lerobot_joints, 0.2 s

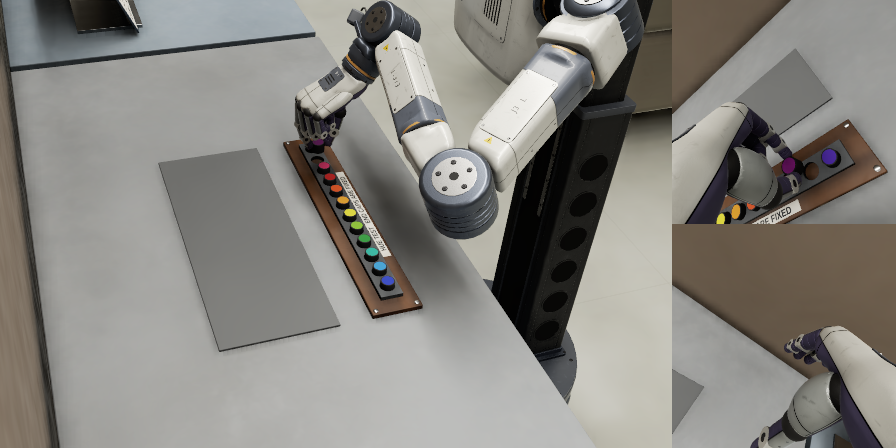R joints 99 26 -68 86 -116 97 -126, 626 -95 336, 0 0 -100, 100 0 0, 96, tips 15 -12 123, 21 106 124, 4 106 125, -13 107 122, -28 104 102. L joints 58 28 -76 131 29 -107 85, 424 41 60, 0 0 -100, -100 0 0, 8, tips 15 -30 124, 16 -61 126, 7 -45 62, -10 -42 56, -22 -42 51. Torso joints 688. Camera 842 1191 887, -29 -72 -63, -94 33 5
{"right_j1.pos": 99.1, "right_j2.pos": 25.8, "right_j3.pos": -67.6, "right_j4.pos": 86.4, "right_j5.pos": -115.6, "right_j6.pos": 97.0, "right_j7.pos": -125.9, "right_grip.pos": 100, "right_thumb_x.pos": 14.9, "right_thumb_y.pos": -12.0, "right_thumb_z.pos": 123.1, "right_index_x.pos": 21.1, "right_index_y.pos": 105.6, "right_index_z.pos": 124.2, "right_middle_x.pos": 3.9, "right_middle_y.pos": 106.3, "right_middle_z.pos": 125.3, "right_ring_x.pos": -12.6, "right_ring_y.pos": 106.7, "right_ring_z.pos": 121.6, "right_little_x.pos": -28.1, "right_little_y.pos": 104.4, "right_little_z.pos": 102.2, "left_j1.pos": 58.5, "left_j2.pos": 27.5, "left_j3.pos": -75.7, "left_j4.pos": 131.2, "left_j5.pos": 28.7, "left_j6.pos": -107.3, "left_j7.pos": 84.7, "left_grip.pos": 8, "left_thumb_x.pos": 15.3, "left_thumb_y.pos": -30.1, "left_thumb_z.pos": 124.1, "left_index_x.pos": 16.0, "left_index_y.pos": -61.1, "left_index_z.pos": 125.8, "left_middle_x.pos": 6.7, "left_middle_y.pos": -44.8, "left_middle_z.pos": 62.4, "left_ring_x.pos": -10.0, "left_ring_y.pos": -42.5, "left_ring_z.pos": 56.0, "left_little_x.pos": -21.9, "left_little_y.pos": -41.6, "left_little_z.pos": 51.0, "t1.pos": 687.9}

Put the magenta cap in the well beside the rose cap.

{"right_j1.pos": 99.1, "right_j2.pos": 25.8, "right_j3.pos": -67.6, "right_j4.pos": 86.5, "right_j5.pos": -115.6, "right_j6.pos": 97.0, "right_j7.pos": -125.9, "right_grip.pos": 100, "right_thumb_x.pos": 14.9, "right_thumb_y.pos": -12.0, "right_thumb_z.pos": 123.1, "right_index_x.pos": 21.1, "right_index_y.pos": 105.6, "right_index_z.pos": 124.3, "right_middle_x.pos": 3.9, "right_middle_y.pos": 106.3, "right_middle_z.pos": 125.3, "right_ring_x.pos": -12.6, "right_ring_y.pos": 106.7, "right_ring_z.pos": 121.6, "right_little_x.pos": -28.1, "right_little_y.pos": 104.4, "right_little_z.pos": 102.2, "left_j1.pos": 57.0, "left_j2.pos": 26.6, "left_j3.pos": -77.6, "left_j4.pos": 130.2, "left_j5.pos": 26.2, "left_j6.pos": -106.4, "left_j7.pos": 85.5, "left_grip.pos": 0, "left_thumb_x.pos": 16.2, "left_thumb_y.pos": -38.1, "left_thumb_z.pos": 122.0, "left_index_x.pos": 17.1, "left_index_y.pos": -52.1, "left_index_z.pos": 123.2, "left_middle_x.pos": 6.7, "left_middle_y.pos": -44.8, "left_middle_z.pos": 62.3, "left_ring_x.pos": -10.5, "left_ring_y.pos": -41.9, "left_ring_z.pos": 56.4, "left_little_x.pos": -21.4, "left_little_y.pos": -41.0, "left_little_z.pos": 50.9, "t1.pos": 687.9}
